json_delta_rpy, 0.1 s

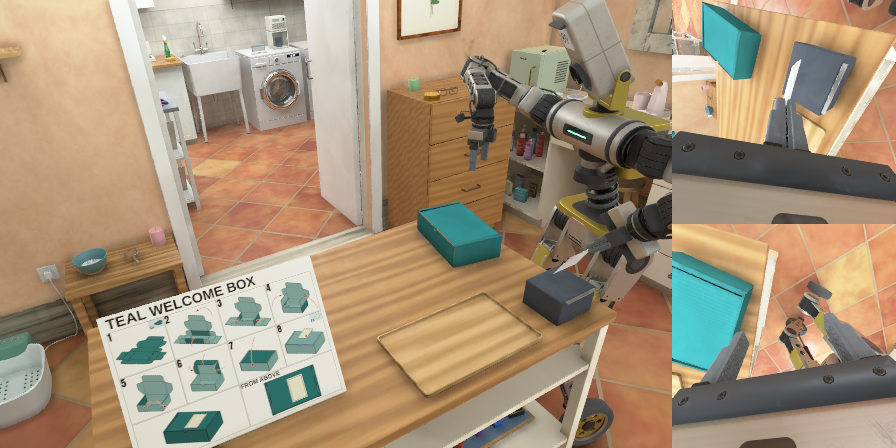R 300 -199 201, 0 0 -100, -76 -65 0, 90. L 329 366 213, 15 -65 -74, -17 72 -67, 0. Base. Camera 1062 1075 800, -18 -85 -49, -97 24 -6

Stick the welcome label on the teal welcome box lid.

{"left": {"position": {"x": 13.3, "y": -18.9, "z": -0.6}, "rotation": {"roll": 0.1, "pitch": 0.1, "yaw": -9.0}}}
